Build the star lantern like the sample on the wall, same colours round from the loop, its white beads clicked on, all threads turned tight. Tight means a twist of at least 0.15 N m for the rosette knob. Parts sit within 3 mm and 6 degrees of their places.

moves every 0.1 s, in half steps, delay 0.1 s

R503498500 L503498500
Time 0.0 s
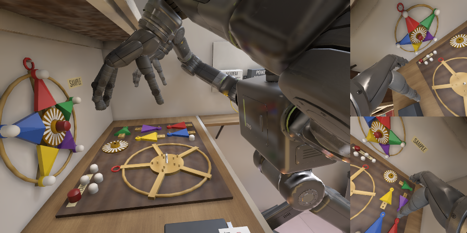C518 R474523430500600500400500493096t515488623i521606624m504606625r487607622l472604602e523508499 L477521339500600500600500507096t515512623i521394624m504394625r487393622l472396602e535504276

hold
Li501500500r500511501l500502501
Li502500500m501500500r500542494l502524507
Li502500500m502500500r502563467l506554496
Lr503549448l507560468
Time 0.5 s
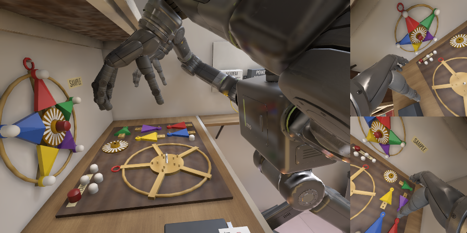C518 R474523430500600500400500493096t515488623i521606624m504606625r487607622l472604602e523508499 L477521339500600500600500507096t515512623i522395624m505394625r487424619l473412608e535504276

Lr502522458l505537455
Ll501510466
Ll500500486
Li501502501r500499495l500499494
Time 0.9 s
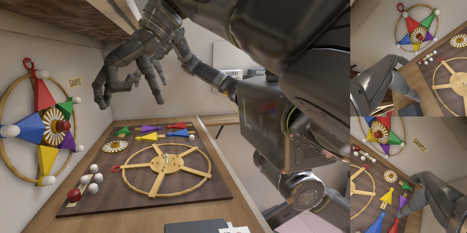C518 R474523430500600500400500493096t515488623i521606624m504606625r487607622l472604602e523508499 L477521339500600500600500507096t515512623i523394624m506394625r490461571l478462564e535504276

R505498494 L505498497500502500500t500494501i500509501m500506500
R513498484501498498500 L513500493500504500500t500489501i500514501m500512500
R522496466501494496500 L525504485500508500500t500488501i500512500m500512500
R535494448501490493500 L539508475500514500500t500487500i500510500m500512500
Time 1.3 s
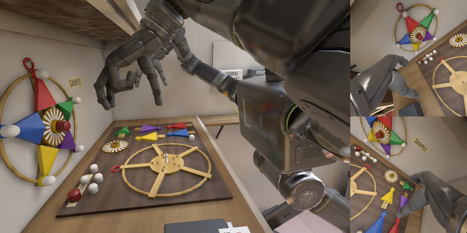C518 R475523428501600500400501492096t515488623i521606624m504606625r487607622l472604602e523508498 L478521339500600500600500505084t515504624i523407626m506403625r490460566l478461560e535504275

R548494425502486491500 L552512465500520500500t500488500i500511500m500512500
R561494406503482487500 L567516456500526500500t500487500i500511500m500512500
R567496392504480485500 L574518450500530500500t500488500i500510500m500512500
R571494388504478485500e469458415 L579518448500532500500t500494500i500502500m500503500r500500499
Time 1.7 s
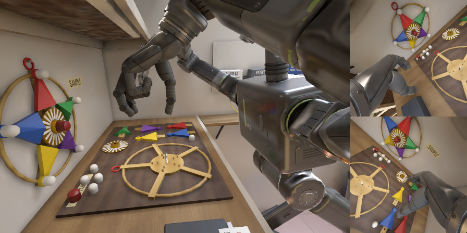C518 R485522412508600502402509482096t515488623i521606624m504606625r487607622l472604602e518503490 L489524331500600500600500491054t515488624i523420626m506418625r490460566l478461560e543510267

R571496388504478485500e475456410 L579518448500532500500t501478496i499510498m500510497r500500497l501500498
R573496389504478485500 L580518449501532498500t500499500i500502500m500503500r501500500l501500500
R573496389505480484500 L579518451501532498500t500492499i500507499m500507499r501500500l500500499
R573494389507480485500 L579518451500530500500t499508501i501497500m500499501r500500501l500500501
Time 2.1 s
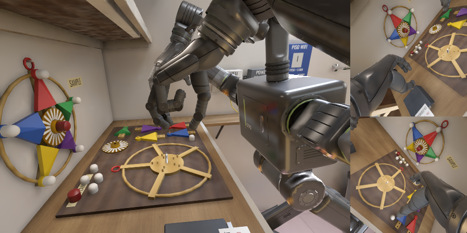C518 R499522389518598508407519468096t515488623i521606624m504606625r487607622l472604602e513495472 L504528321500600500595500469035t515476623i523427625m506426624r491460565l479461559e559520256

R573496389506478487500e498464388 L579518451498530499500t500505501
R574496387506478487500e517456390 L580518452498532499500i500496501
R573494392506480487500e523462390 L579516454500532500500
R570496395507480488500e521478383 L576516454500532500500
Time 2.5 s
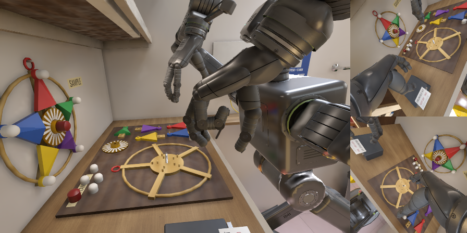C518 R514521367525595516415530456096t515488623i521606624m504606625r487607622l472604602e512487450 L520532310499600500586500449042t515481625i524424625m506425625r490460566l479461560e577530250

R563496407506482489500e526482395 L568514457500528500500
R552498421506484489500e540476414 L556514466500522497500
R537498442504488493500e542474439 L542508477498516499500
R525498463501492496500e533480460 L527504486498512499500
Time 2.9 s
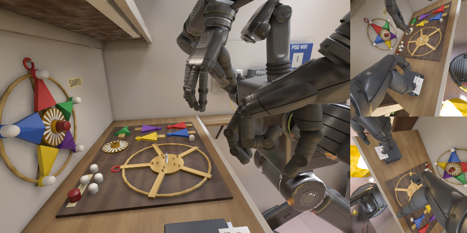C518 R526521348530592525424539448096t515488623i521606624m504606625r487607622l472604602e518482429 L533536302500600500576501435042t515482625i523424626m506425625r490460566l479461560e593539250

R514498483500496497500e519490477 L513502493
R505498494
hold
hold
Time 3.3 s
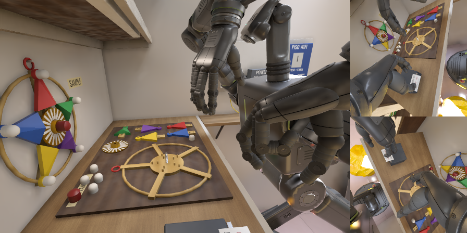C518 R528520344531591526426540446096t515488623i521606624m504606625r487607622l472604602e522480424 L536536300500600500573500432042t515482625i523424626m506425625r490460566l479461560e596541251

hold
L502498501
hold
R499496504
hold
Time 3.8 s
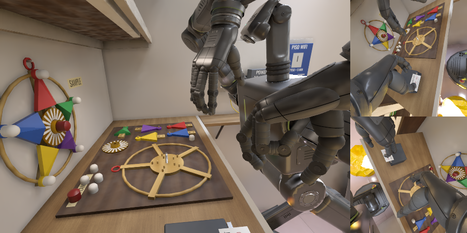C518 R528520344531592526426540446096t515488623i521606624m504606625r487607622l472604602e522480423 L536536300500600500573500432042t515482625i523424626m506425625r490460566l479461560e596541251

R501496506
hold
hold
hold
L500496503
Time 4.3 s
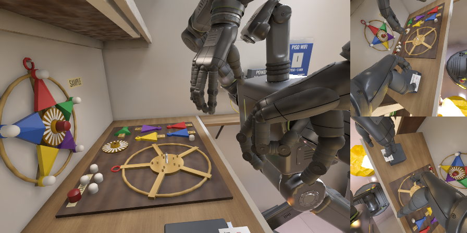C518 R528520345531592526426540446096t515488623i521606624m504606625r487607622l472604602e522480424 L536536300500600500573500432042t515482625i523424626m506425625r490460566l479461560e596541251

R502490501e494502492 L500488503e509488502
R503474503e489498488 L503474503e519468502
R503460503500500503500e490486487 L503458503e527448504
R505448504e496476489 L505448504500500503500e526438503
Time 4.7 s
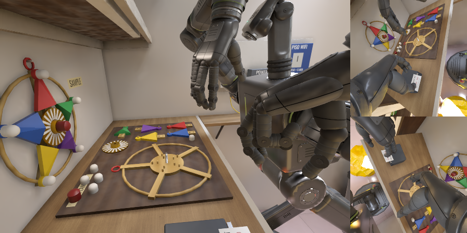C518 R529517345531592526426540446096t515488623i521606624m504606625r487607622l472604602e521480423 L536533300500600500573500432042t515482625i523424626m506425625r490460566l479461560e597539251

R503440503e502470488 L502438504e517434501
R500446503e503470490 L500446503e514440501
R497454503e504470493 L499452502e514444501
R497458503e504468493 L499456502e514448501
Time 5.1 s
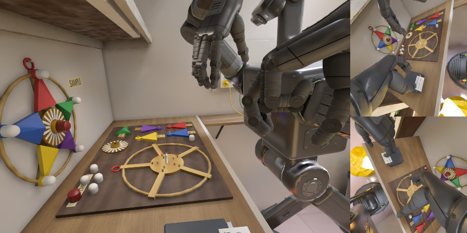C518 R529506345530592526425539446096t515488623i521606624m504606625r487607622l472604602e521474422 L537522300499600500573501432042t515482625i523424626m506425625r490460566l479461560e601526251

R499456502e505466494 L499454502e513446500
R499456502e505464494 L497456503e512446502
R499456502e504466495 L497456503e512446502
R496456502e502466494 L497454503498500499500e512446502
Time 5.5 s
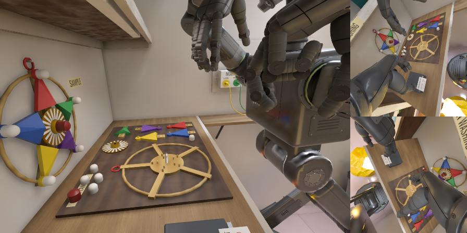C518 R529497345530592526425539446096t515488623i521606624m504606625r487607622l472604602e522467421 L536513300499600500573501432042t515482625i523424626m506425625r490460566l479461560e603515251

R496456502e502466494 L496454502e512444502
R496454502498500499500e502466494 L496454502e512444502
R497460503e499470494 L496462502501500498500e519448502
R497472503e495474496 L497472503e527448504
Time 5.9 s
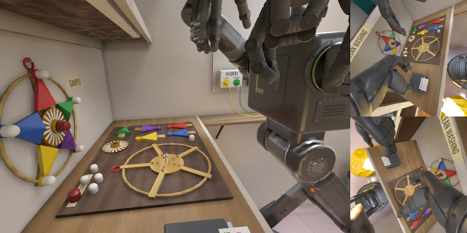C518 R529488345530592526426539446096t515488623i521606624m504606625r487607622l472604602e522460421 L536504300499600500573500432042t515482625i523424626m506425625r490460566l479461560e604504251

R497488503501500498500e495488493 L497486503e525464505
Le516484503
R497500503
hold
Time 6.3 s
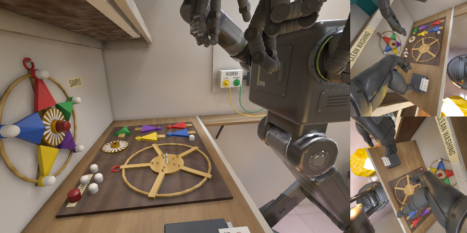C518 R529486345531591526426540446096t515488623i521606624m504606625r487607622l472604602e521457420 L536502300500600500573500432042t515482625i523424626m506425625r490460566l479461560e607497252

hold
L500496503
B500499498
B498497491
B496495481
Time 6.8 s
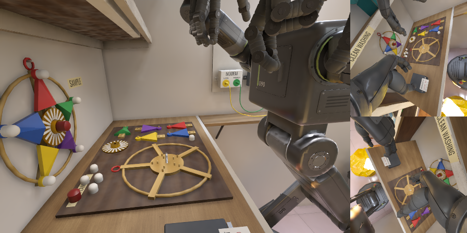C518 R528486345531591526426540446096t515488623i521606624m504606625r487607622l472604602e521457421 L536502300500600500573500432042t515482625i523424626m506425625r490460566l479461560e607497252

B493491470
B491488460
B489485450
B488483442
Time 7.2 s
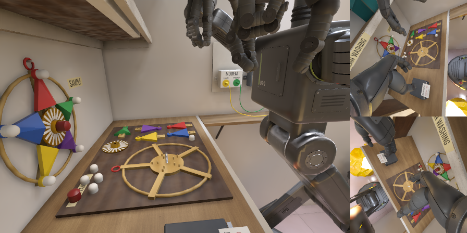C518 R527486354533591524422540453096t515488623i521606624m504606625r487607622l472604602e526457431 L531502309500600500567500426042t515482625i523424626m506425625r490460566l479461560e598497255

B486481435
B484480430
B483479425
B483478422
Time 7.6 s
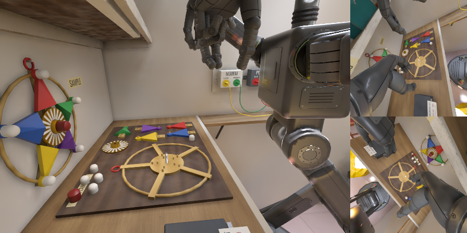C518 R527486376537591517414541469096t515488623i521606624m504606625r487607622l472604602e541457450 L522502330500600500552500414042t515482625i523424626m506425625r490460566l479461560e578497265

B482478420
B482478421
B483478423
B484478425
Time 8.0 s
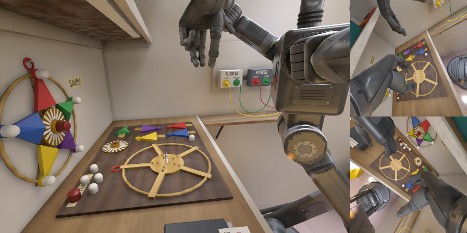C518 R534486401540591507409540490096t515488623i521606624m504606625r487607622l472604602e565457471 L518502359500600500530500404042t515482625i523424626m506425625r490460566l479461560e556497281

B485480430
B486481435
B487484444
B489486452
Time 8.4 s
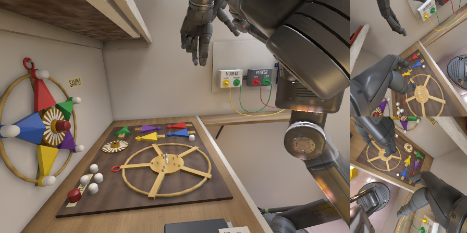C518 R545486423540591498409540510096t515488623i521606624m504606625r487607622l472604602e590457484 L520502385500600500508500400042t515482625i523424626m506425625r490460566l479461560e541497301

B491488460
B494491470
B496494480
B499498491
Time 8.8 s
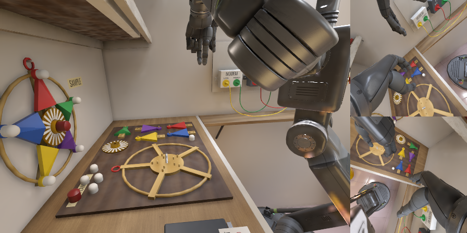C518 R553486434540591494411540521096t515488623i521606624m504606625r487607622l472604602e605457489 L524502399500600500496500400042t515482625i523424626m506425625r490460566l479461560e534497313

hold
hold
hold
hold
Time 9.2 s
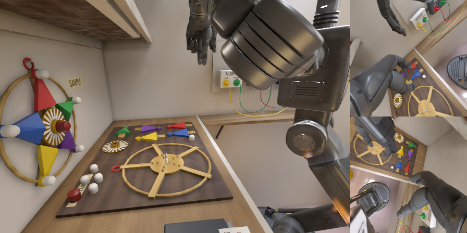C518 R554486435540591493411540523096t515488623i521606624m504606625r487607622l472604602e607457489 L524502401500600500494500400042t515482625i523424626m506425625r490460566l479461560e533497315

hold
hold
hold
hold
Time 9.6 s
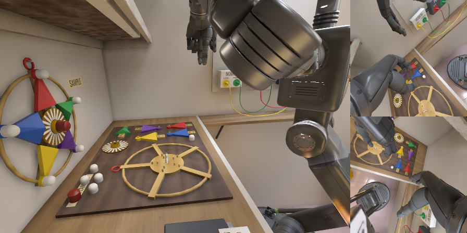C518 R554486435540591493411540523096t515488623i521606624m504606625r487607622l472604602e607457490 L524502401500600500494500400042t515482625i523424626m506425625r490460566l479461560e533497315

L500510510
L498524524500498500500
L496546546
L492566563500496500500
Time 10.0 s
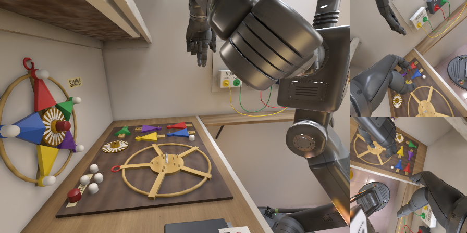C518 R554486435540591493411540523096t515488623i521606624m504606625r487607622l472604602e607457489 L524504402500600500495500400042t515482625i523424626m506425625r490460566l479461560e533497315

L488586581500494500500
L487598592500492500500
L487604598500492500500
L487604598502492501500
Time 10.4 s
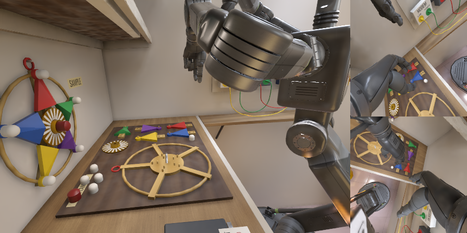C518 R554486435540591493411540523096t515488623i521606624m504606625r487607622l472604602e607457489 L522521417501600500498500400042t515482625i523424626m506425625r490460566l479461560e526499322

L489602596500494503500
L487602595500494503500
L487604598502492501500
L486604597502492501500e467558582
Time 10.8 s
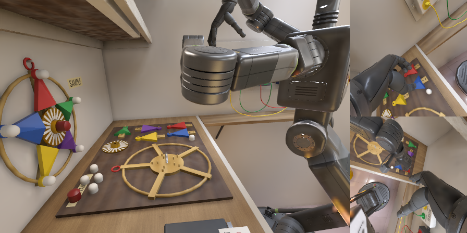C518 R554486435540591493411540523096t515488623i521606624m504606625r487607622l472604602e607457489 L519542436500600499503499400042t515482625i523424626m506425625r490460566l479461560e515509337

L488602594500492500500
L488598588
L490586572502494501500
L493572553
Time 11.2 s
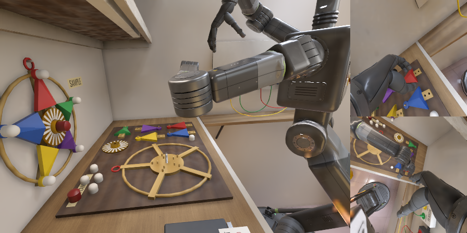C518 R554486436540591493411540523096t515488623i521606624m504606625r487607622l472604602e607457489 L516562454501600499507499400042t515482625i523424626m506425625r490460566l479461560e510521354

L496550530500496503500
L499528514
L502512504
hold
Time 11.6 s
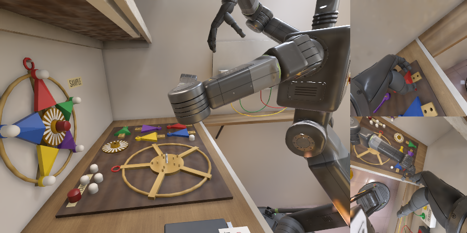C518 R554486436540591493411540522096t515488623i521606624m504606625r487607622l472604602e607457489 L515574462500600499510499400042t515482625i523424626m506425625r490460566l479461560e510528360

R504498501
hold
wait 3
L503494500
hold
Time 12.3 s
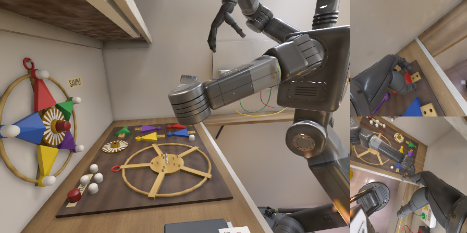C518 R554486436540591493411540522096t515488623i521606624m504606625r487607622l472604602e607457489 L515574462500600500510500400042t515482625i523424626m506425625r490460566l479461560e510528360

hold
hold
hold
L504498501e494480498
Le489460501
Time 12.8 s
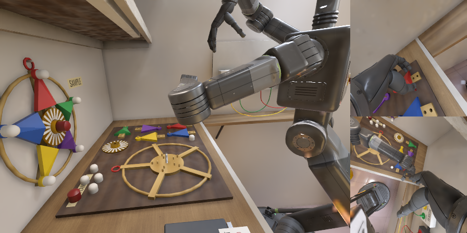C518 R554486436540591493411540522096t515488623i521606624m504606625r487607622l472604602e607457489 L515574462500600500510500400042t515482625i523424626m506425625r490460566l479461560e510528360

L502496501e488456498
Le490456500
Le490456502
Le490454502
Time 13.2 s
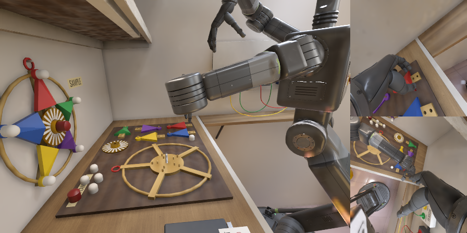C518 R554486436540591493411540522096t515488623i521606624m504606625r487607622l472604602e607457489 L515574462500600500510500400042t515482625i523424626m506425625r490460566l479461560e507520361

Le492458504
Le493458505
Le495460506
Le496468505
